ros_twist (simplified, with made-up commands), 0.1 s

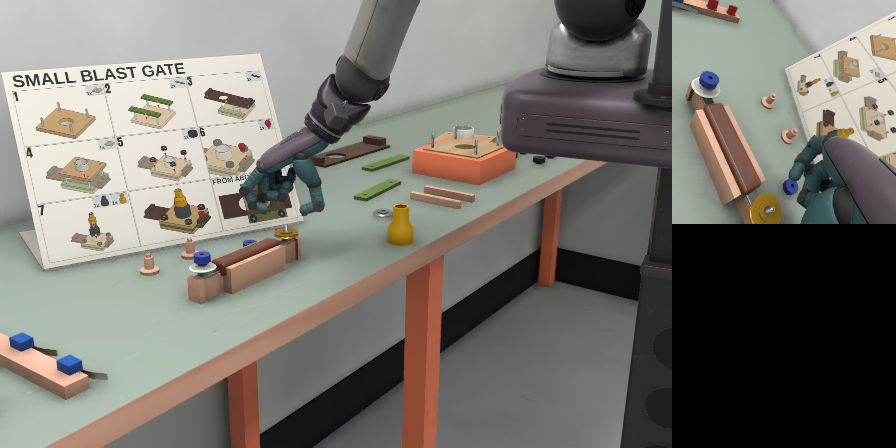R 451 185 70, 0 0 -100, 93 36 0, 29, tips 16 16 107, 16 77 107, 6 44 74, -10 40 66, -22 40 59. Base. Camera -133 1173 448, 43 -84 -32, -89 -45 0

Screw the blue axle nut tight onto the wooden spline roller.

twist: {linear: {x: 0.112, y: -0.009, z: 0.002}, angular: {x: 0.00, y: -0.01, z: 1.32}}
gripper: {position: 0.029}
thumb: {thumb_x: 0.000, thumb_y: 0.000, thumb_z: 0.000}
index: {index_x: 0.000, index_y: 0.000, index_z: 0.000}
middle: {middle_x: 0.000, middle_y: 0.000, middle_z: 0.000}
ring: {ring_x: 0.000, ring_y: 0.000, ring_z: 0.000}
little: {little_x: 0.000, little_y: -0.010, little_z: 0.010}
cmd_vel: {linear: {x: 0.000, y: 0.000}, angular: {z: 0.00}}
